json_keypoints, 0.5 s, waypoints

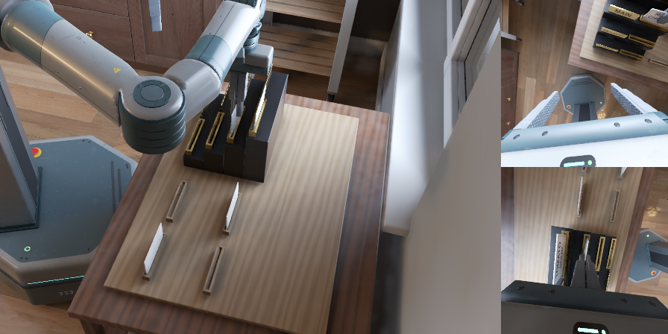R 533 -325 170, -4 -9 -99, -91 42 0, 1. L 374 -65 276, 0 0 -100, 0 -100 0, 128. Camera 343 -1225 1047, 16 63 -76, 98 -19 5
{"right": {"points": [537.9, -313.5, 289.5, 542.5, -329.1, 170.1, 523.5, -320.4, 170.1]}, "left": {"points": [374.6, -65.7, 395.6, 374.6, -139.5, 275.5, 374.4, 8.5, 275.7]}}

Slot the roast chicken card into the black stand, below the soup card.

{"right": {"points": [530.9, -329.1, 279.7, 539.7, -333.0, 159.7, 521.6, -324.7, 159.7]}, "left": {"points": [375.0, -64.8, 395.4, 375.1, -138.7, 275.4, 374.8, 9.3, 275.5]}}
